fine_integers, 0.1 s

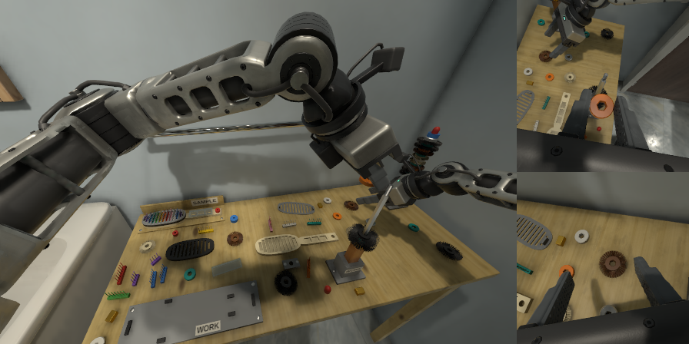R 623 -239 847, 44 51 -74, 76 -65 0, 73. L 388 -108 1081, 25 -62 -74, -93 -37 0, 28. Base. Camera 126 19 1247, 80 17 -58, 21 -98 0
62315,-23907,84742,-24380,-11126,-9350,7323,38762,-10823,108114,21617,-14619,8315,2807,0,0,0

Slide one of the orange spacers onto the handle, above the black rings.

64438,-22901,82715,-24898,-10430,-9599,7323,38781,-10802,108059,21617,-14617,8309,2322,1,0,2
